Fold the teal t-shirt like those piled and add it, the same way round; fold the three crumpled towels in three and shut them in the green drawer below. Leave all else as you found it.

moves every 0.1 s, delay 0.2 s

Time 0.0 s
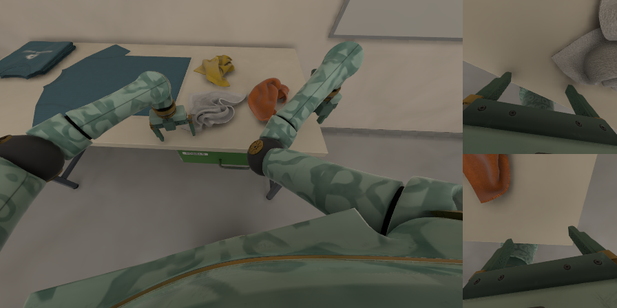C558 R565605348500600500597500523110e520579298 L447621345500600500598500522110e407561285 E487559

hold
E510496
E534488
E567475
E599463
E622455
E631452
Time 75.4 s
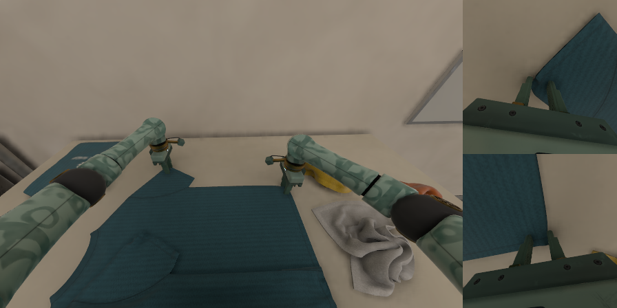C539 R555628349500600500498500600022e590569287 L428629376500600500502500400022e415569305 E507540

R500503494 L499503493
R500503495500500500494 L500503495500500500494
R500503496 L500503497
R500503498500500500497 L500503498499500500497
hold
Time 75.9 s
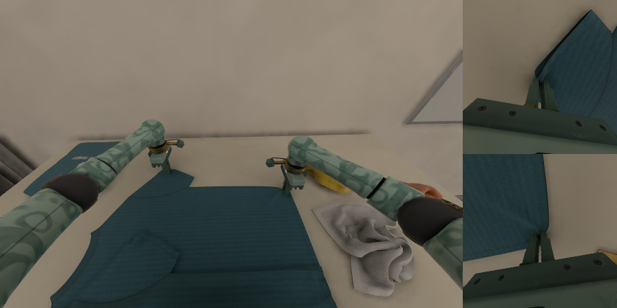C539 R555628347500600500498500600006e593570285 L428629373500600501502501400007e411571303 E507540

L500503499499500500497
hold
R501503499500500500497
hold
hold
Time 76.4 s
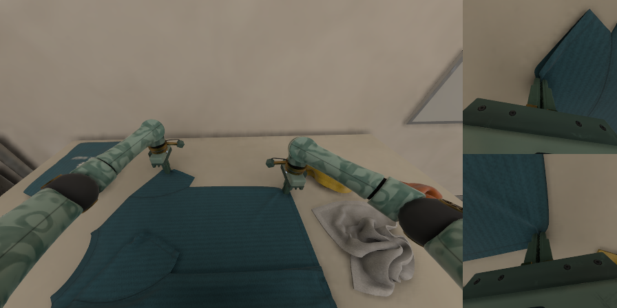C539 R555628346500600500498500600003e593570285 L428629373500600500502500400003e411571303 E507540

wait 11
R500502499 L499500498
R500501499 L499497496
R500499498 L500492495
R501497496 L500487493
R501495496 L500483490
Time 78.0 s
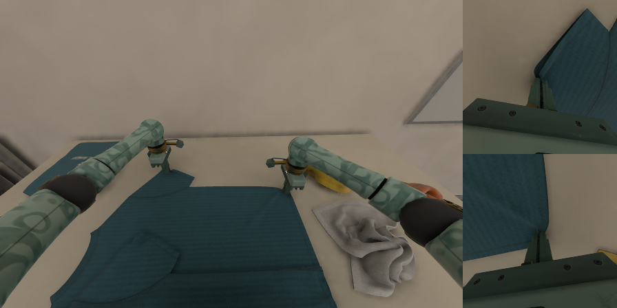C539 R555628346500600500498500600002e594570284 L428629372500600500502500400003e410571302 E507540

R500493496499500500500 L500480488
R500492495 L500480487
R500492494 L500480485
R500493494 L501481483
R500493493 L501481482
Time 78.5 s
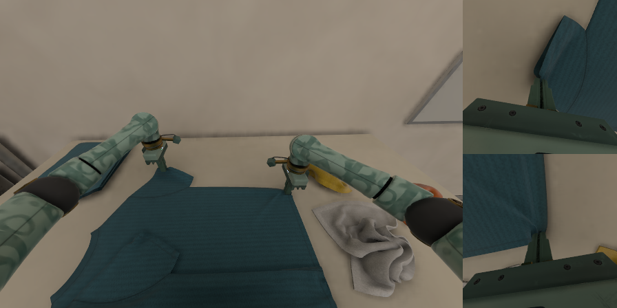C539 R555625344500600500498500600002e595568284 L428619366500600500502500400003e403570299 E507540

R501493493 L500482480
R501493493 L500482479
R500494492 L501483477
R500494491 L501483475
R500494491 L501485474
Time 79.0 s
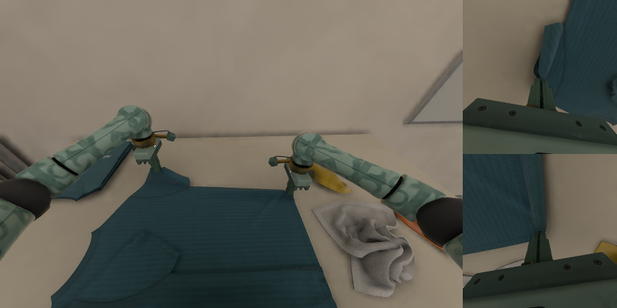C539 R555621340500600500498500600002e599567283 L428609356500600501502501400003e393566294 E507540

R500495491 L501486474
R501496491 L500487474
R501496490 L500489473
R500496490 L501490472
R500496489 L501490471
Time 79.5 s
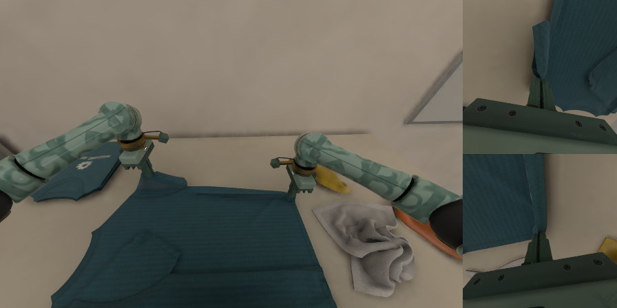C539 R555618335500600500498500600002e602565281 L428601342500600501502501400003e384561288 E507540

R501497489 L501491471
R500497489 L501493471
R500498490 L501494474
R501498492 L501496479
R501499494 L501497484
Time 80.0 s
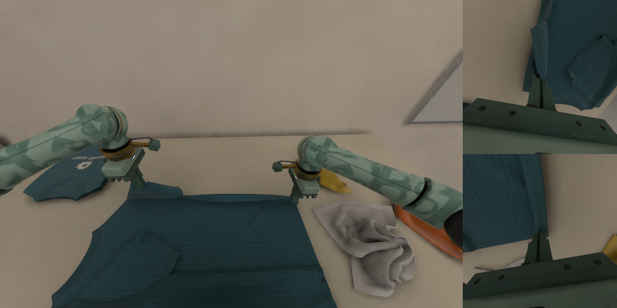C539 R555617330500600500498500600002e606564279 L429597328500600501502501400003e376555280 E507540

R500499496 L501498488
L500499494
R500500499 L500500498
hold
hold
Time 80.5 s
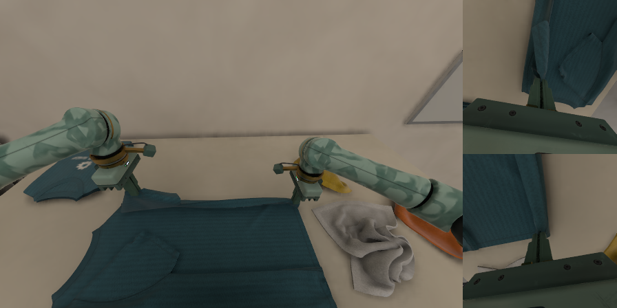C539 R555616328500600500498500600002e607564278 L429595321500600500502500400003e373553276 E507540

hold
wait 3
R501499500 L501499501
R502499501 L502499503 B498500501
R504500502 L503500504 B496501502
R505500503 L504499505 B495501503
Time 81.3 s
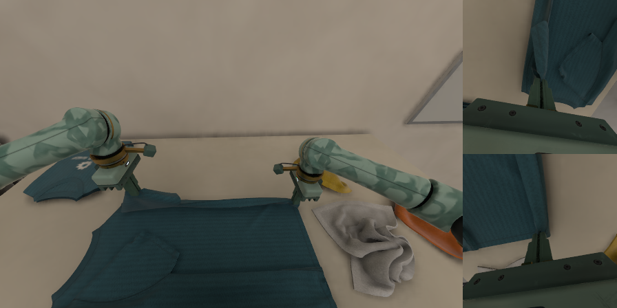C539 R555617328500600500498500600002e607564278 L429595321500600500502500400003e373553277 E507540

R505499504500501500500 L505499507500501500500 B493502504
R507499506 L507499510 B491502505
R508499506500501500500 L507499511501501500500 B490502506
R509499506501502500500 L509499512501501500500 B490502507
R510500508 L510500514500502500500 B488502507
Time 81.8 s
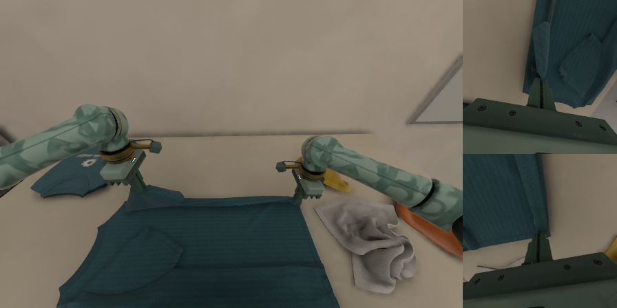C539 R558617329500600499499501600002e607564277 L431595324500600499501499400003e376554280 E507540

R511500509500502500500 L511500516 B487503507
R512499508 L512499516501501500500 B486503508
R512499509501502499500 L512499517501502500500e516507515 B485503509
R513500510 L513500517500502500500 B485503509
R514499510500502500500 L514499518500502500500 B485503509
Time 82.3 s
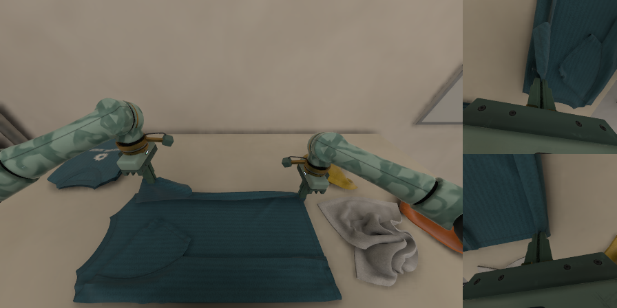C539 R563617334500600499502501600002e607563277 L437595332500600500499500400003e382556287 E507540

R514499510500502500500 L514499519501502500500 B484503510
R514500509500502500500 L515500518501502500500 B483503510
R514500509501502500500 L514499517501502500500 B484504509
R514499509501502500500 L514499517500502500500 B484504509
R514500509500502499500 L514500518500502500500 B484503509
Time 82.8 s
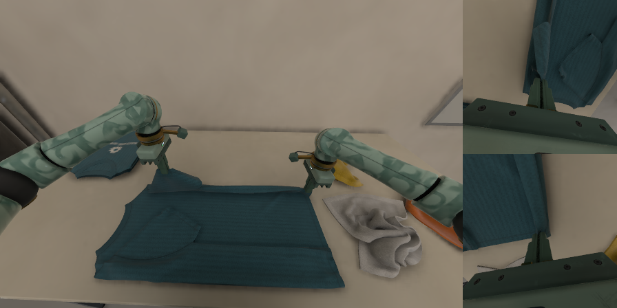C539 R570617339500600499505501600002e607563277 L444596342500600500495500400003e392558295 E507540

R514500509500502499500 L514499517 B485503509
R513499508 L514498515501501500500 B486503509
R512499508500501500500 L513500514501502499500 B487503508
R511500507500502500500 L511500514 B487502507
R510500506 L511499512500501500500 B488502507
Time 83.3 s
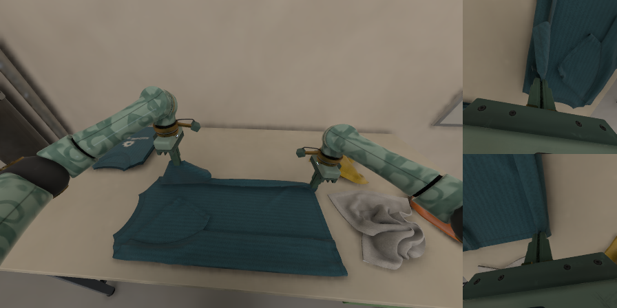C539 R579617345500600499509501600002e607563278 L452595352500600500491500400003e403558303 E507540

R510499505501501500500 L510499510500501501500 B490502506
R509499505 L508499509501502500500 B491502505
R507500504500501500500 L507500508 B492502505
R505499503 L506500506 B494501504
R504499502 L504499505500500500500 B496501503
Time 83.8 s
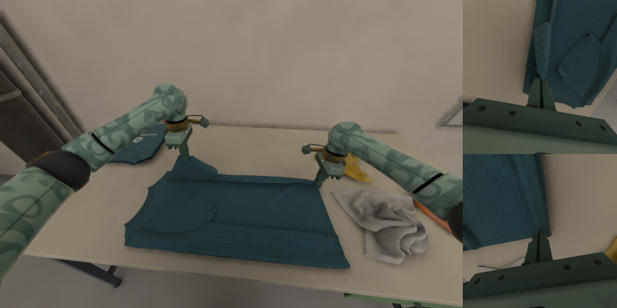C539 R584617348500600500511500599002e606562279 L458595359500600500488500401003e411558307 E507540

R503500502 L503499503 B497501502
R501500501500501500500 L502500501
hold
hold
hold
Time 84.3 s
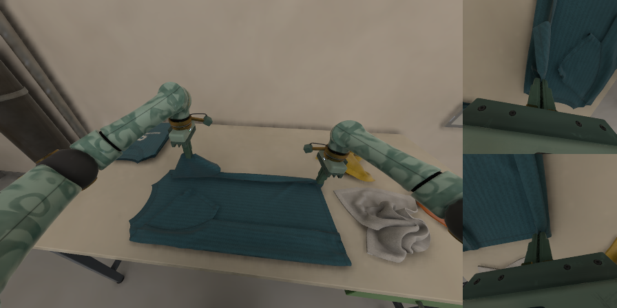C539 R586617349500600499512501599002e606562280 L460595361500600500488500401003e414558308 E507540

hold
hold
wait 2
R500499499501500500500 L500500496
R500499497 L499500493501500500500
R499499496502500500500 L498501489502500500500
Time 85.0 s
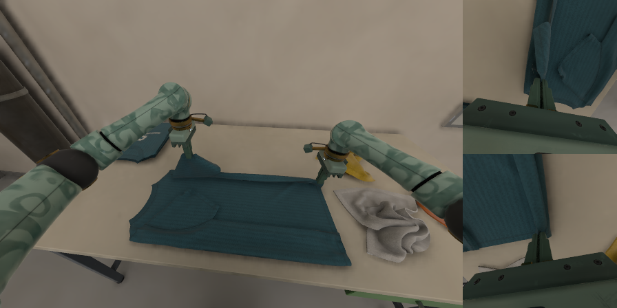C539 R586617349500600499513501599002e605562280 L460596361500600500488500401003e414558308 E507540

R499500495503500500500 L498502485502500500500
R499501494503500499500 L497504482503500500500
R500501493504500499500 L497505479503500500500
R499501493504499500500 L497507478503500499500
R500500493504500500500 L497508477503500499500
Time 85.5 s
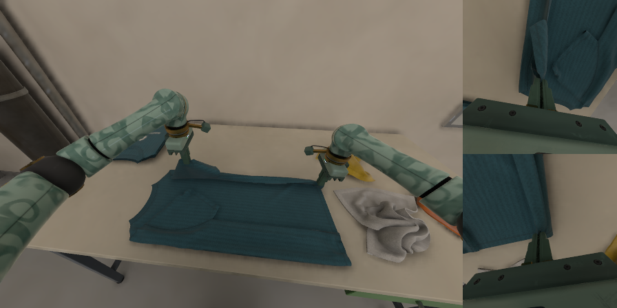C539 R586617348501600503513497599002e609563277 L459597355500600504488504401003e408560305 E507540

R499501493504500500500 L497509478504500500500
R499502493505500499500 L497510478504500500500
R499503493505500499500 L497513478504500500500
R499503493505500500500 L497515479504500499500e487515485
R499503493504500500500 L497517479504500499500
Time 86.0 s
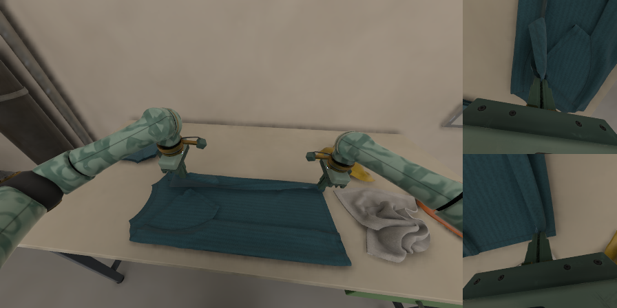C539 R585618344502599513512487598002e614564271 L458602342501599513488513402003e398564299 E507540

R499504493504500500500 L498517480504500500500
R500505493505500499500 L498517481504500500500
R500505494505500499500 L498517482504500500500
R499505494504500500500 L498517483504500499500
R499504495503500500500 L498517484504500499500
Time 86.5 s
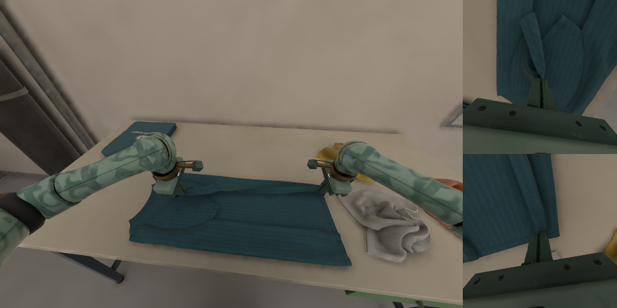C539 R585621340503598521512479597002e618566265 L456611331502598521488521403003e391571290 E507540

R499505495503500500500 L498516486503500500500
R499505495503500500500 L498516487503500500500
R500504495503500499500 L499514489503500500500
R500503496503500499500 L498511491503500500500
R500502498 L499508493
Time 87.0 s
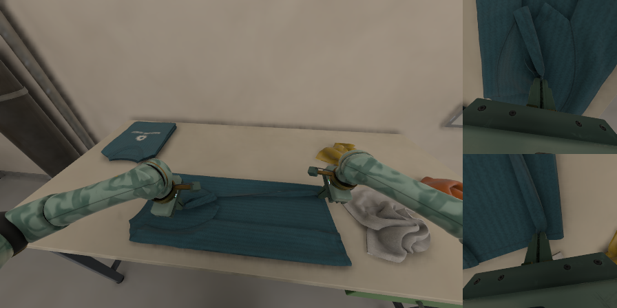C539 R585623338503596527512473596002e620568261 L455621323503596527488527404003e387577283 E507540

R500502499501500500500 L499506496501500500500
L500503498
R500500499
hold
hold
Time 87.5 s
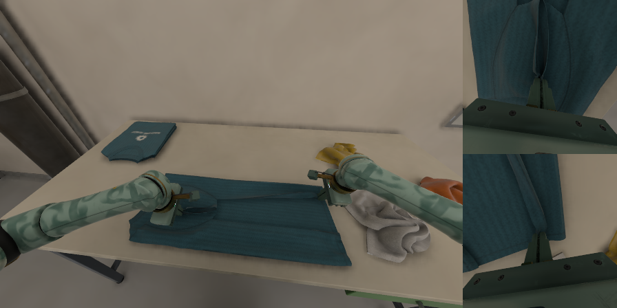C539 R585625337504596529512471595002e621569259 L455624321503596529488529405003e386579279 E507540

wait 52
R500500497 L499500496
R499500495 L499500493
R499500494 L499500492
R499500494 L499500493
L499500495
hold
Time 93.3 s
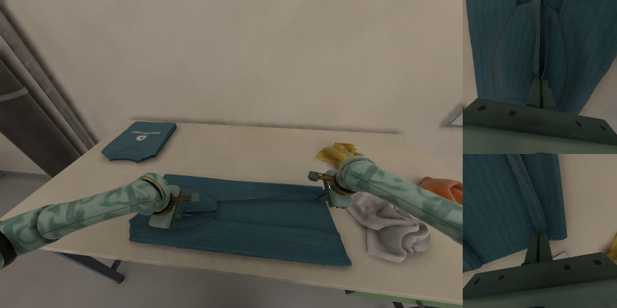C539 R584625335504596529512471595002e622569258 L455624319503596529488530405003e385579279 E507540

hold
L500500500
hold
hold
R500499498499500500522 L500500498499500500521
R500500497497500500500 L500501497497500500500
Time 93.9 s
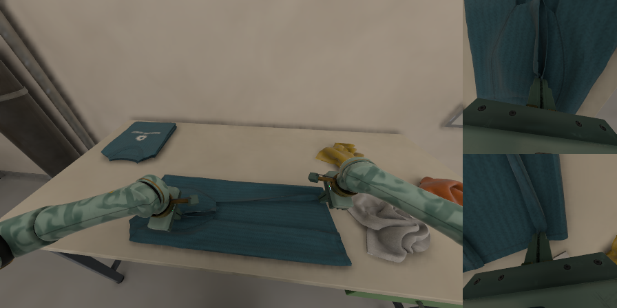C539 R584625334504596529512471595002e622569258 L455624318503596529488529405003e385579278 E507540

R499500495495500501500 L499501495495500500500
R499500493494500501500 L499501493494500501500
R499500490493500501500 L499501491493500501500
R499500488491500501500 L499501489491500501500
R498500485491500501500 L498501487491500501500
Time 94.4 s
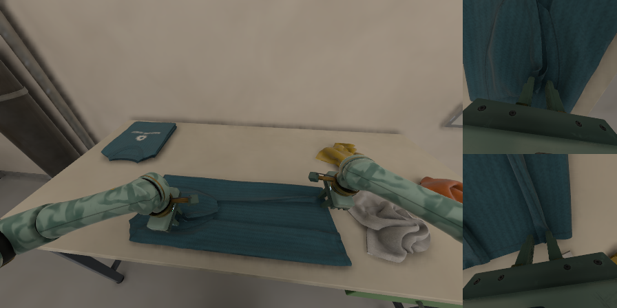C539 R584625332503598521512478597024e622568259 L454625315502598522488522403024e385578279 E507540

R498499483491499501500 L498499485491500501500
R498498481491499501500 L498498483491500501500
R498497482492500501500 L498498484491500501500
R498495487494500501500 L498495489494500500500e500498500
R499492492496500500500 L499492493497500500500
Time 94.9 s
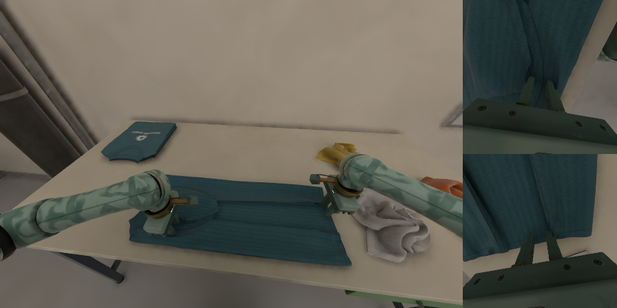C539 R583625324501600507511493599024e622566260 L453625309501600507488507401024e385576281 E507540

R500486495 L500486495
R500480496 L500481496499500500500
R500477497 L500477498
R500477498 L500476498
R500481499 L499480499
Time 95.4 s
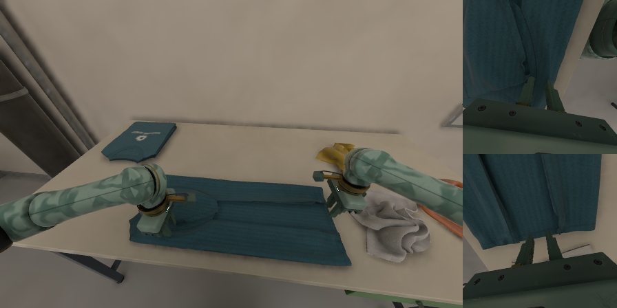C539 R583619320500600501512499599024e623562259 L453619305500600500488501401024e384572282 E507540

R500486499 L500486499
L500493500
R500497500 L500497500
hold
hold
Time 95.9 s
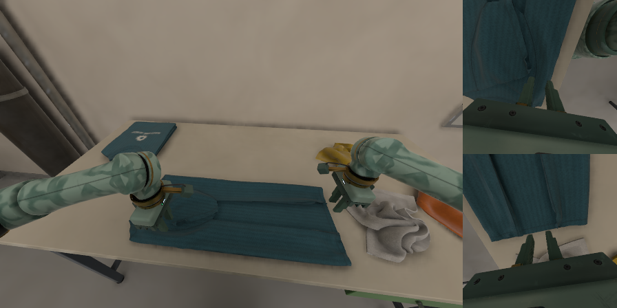C539 R583610319500600501512499599024e624558260 L453610304500600500488500401024e384567285 E507540

R499499501500498500516 L506499501500498500517
R498499503500495500500 L513499502500495500500
R497498505500493500500 L520498504500492500500
R496497507500490500500 L527497505500490500500
R494497509500487500500 L534496505500487500500
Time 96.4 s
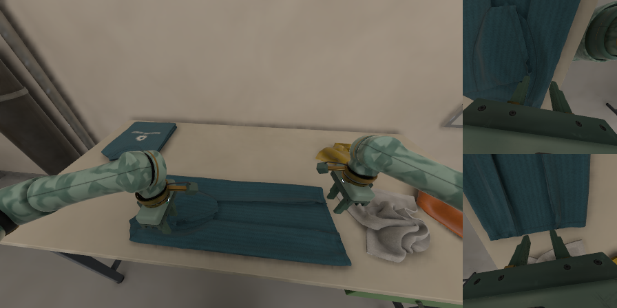C539 R582610320500600501508499600040e624558261 L455610305500600500491500400041e386567288 E507540

R493497511500485500500 L540496505500484500500e537500527
R493497511500484500500 L542496504500483500500e540499526
R494497511500483500500 L543497502500483500500e540496523
R493498511500483500500 L543498500500483500500e541495520
R493498511500484500500 L542498499501483500500e540495517
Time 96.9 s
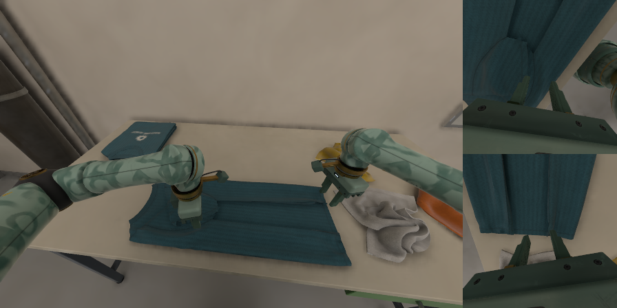C539 R579609325500600500484500599040e620559266 L474609308500600500517500401041e403566301 E507540

R493499511500484500500 L542499498501483500500e540495514
R492499512501483501500 L542499497500483499500e540495511
R493499511501483501500 L542500495500484499500e540496508
R493500511500483500500 L541501493500484499500e540496506
R493500511500483500500 L541501491500483499500e540496503
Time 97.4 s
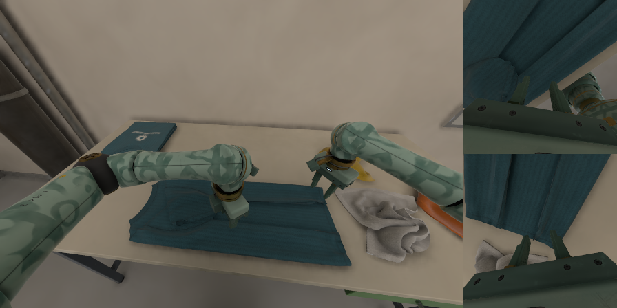C539 R575608332499600500450500587040e615561271 L500608307499600500550501414041e426563310 E507540

R493501511501484500500 L541502490500483499500e540497500
R493501511501484500500 L541504488500484499500e540498497
R493502511501483500500 L541504486501484499500e540499495
R493502512501483500500 L540505484501483499500e540499492
R493503511501484500500 L539506483500483499500e538500490
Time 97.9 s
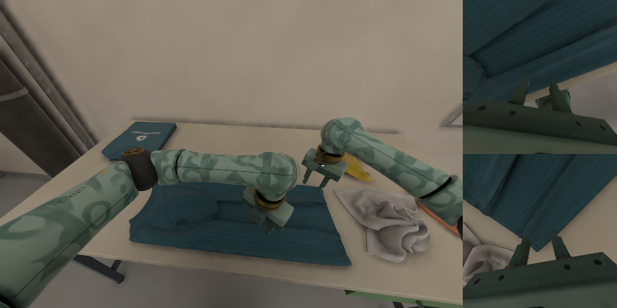C539 R571609339500600499426500567040e609563277 L522610302499600500574501433041e449560311 E507540

R494502509500486500500 L534505485500486499500e533499490
R495502507500488500500 L528504486500489499500e527501490
R496501506501491500500 L520503490500492499500
R497501504501494500500 L514503492500494499500
R498500502 L507501495
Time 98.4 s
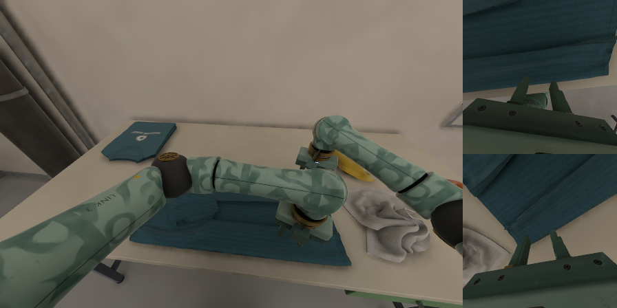C539 R568610344500600499410500544040e603565281 L540613293499600500589501455041e468560306 E507540

R499500500 L502500498
L500500500500500500500
hold
hold
hold
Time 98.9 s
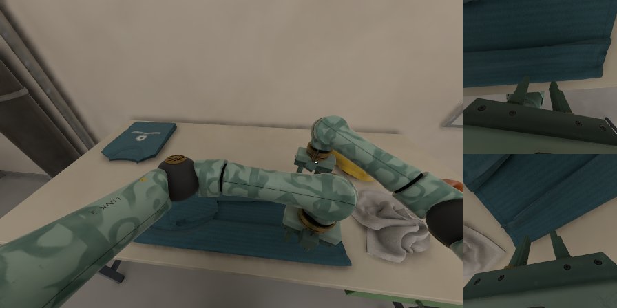C539 R568611345500600500409500541040e601566281 L543613292499600500591501459041e472560304 E507540

B499496503
B497489507
L501499499 B496481513
B494474517
B493467522
B492462525
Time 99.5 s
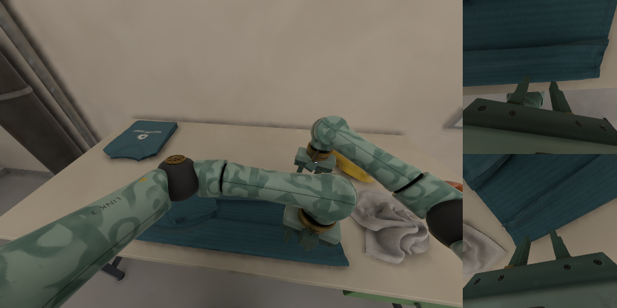C539 R568610345500600500409500541040e602566281 L543613292500600500591500459041e472560304 E507540

B491457528
B490454530
B490452532
B490452532
B491453531
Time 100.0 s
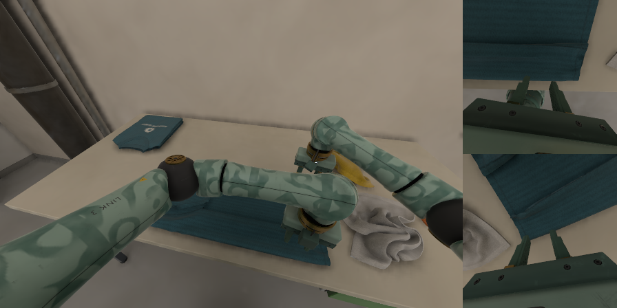C539 R568611345500600500409500541040e601566281 L543613292500600500591500459041e472560304 E507540

B491455530
B491458528
B492463525
B493469521
B495475516
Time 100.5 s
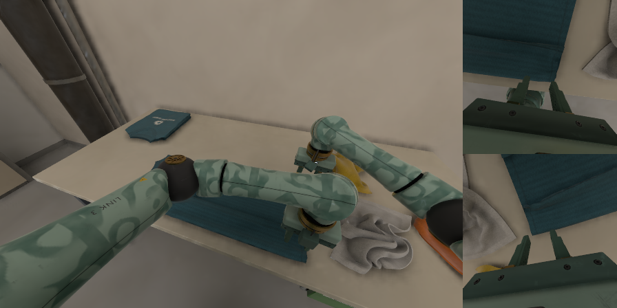C539 R567611345499600500409500541040e601566281 L543613292499600500591501459041e472560304 E507540

B496482511
B498490507
hold
hold
hold
